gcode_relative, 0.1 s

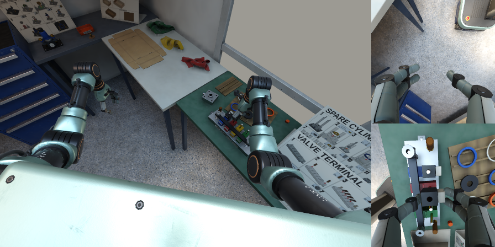R 597 -190 126, 5 3 -100, 74 -68 2, 38, tips 0 -28 145, 12 28 146, -12 28 146. L 530 475 145, 0 -1 -100, -100 -2 0, 53, tips 0 36 145, 12 -34 146, -12 -35 146. Base. Camera 121 13 788, 50 8 -86, 17 -99 0

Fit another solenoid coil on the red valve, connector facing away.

T1 G91 G1 X0.6 Y0.0 Z-6.1 A0.0 B0.0 C0.0 S23.6
T2 G91 G1 X0.0 Y0.0 Z0.0 A0.0 B0.0 C0.0 S53.8
